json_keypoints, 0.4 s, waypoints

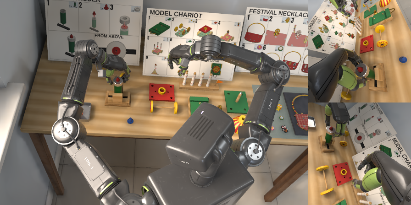R 449 -185 200, 0 1 -100, 97 26 0, 17, tips 15 25 124, 15 69 125, 6 44 74, -9 40 66, -21 39 59. L 552 19 127, 0 0 -100, 8 100 0, 38, tips 14 -21 124, 24 -75 125, 7 -72 125, -10 -43 55, -22 -42 51. Base. Camera -202 369 1132, 48 -35 -81, -49 -87 9
{"right": {"points": [449.0, -186.1, 320.0, 431.0, -190.0, 200.1, 466.5, -180.5, 200.0], "thumb": [15.0, 24.6, 124.3], "index": [15.5, 69.2, 125.1], "middle": [6.4, 43.6, 74.0], "ring": [-9.5, 40.3, 66.2], "little": [-21.2, 39.3, 59.3]}, "left": {"points": [552.3, 19.3, 246.6, 554.4, 47.6, 126.5, 549.8, -9.9, 126.7], "thumb": [14.4, -21.1, 124.1], "index": [24.0, -75.0, 125.2], "middle": [6.9, -72.4, 124.5], "ring": [-9.8, -43.4, 55.5], "little": [-21.7, -41.6, 51.0]}, "base": [0.0, 0.0, 0.000]}

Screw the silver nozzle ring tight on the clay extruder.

{"right": {"points": [448.3, -185.7, 320.5, 430.4, -189.6, 200.5, 465.8, -180.2, 200.5], "thumb": [15.0, 24.2, 124.3], "index": [15.4, 68.9, 125.1], "middle": [6.3, 43.2, 73.5], "ring": [-9.5, 40.5, 65.8], "little": [-21.1, 39.4, 59.3]}, "left": {"points": [550.9, 19.2, 247.9, 531.2, 42.0, 127.9, 569.1, -4.4, 127.9], "thumb": [15.0, -19.5, 124.1], "index": [24.0, -75.1, 125.2], "middle": [6.9, -73.4, 124.5], "ring": [-9.7, -41.7, 59.6], "little": [-21.2, -39.4, 55.0]}, "base": [-0.2, -0.1, 0.000]}
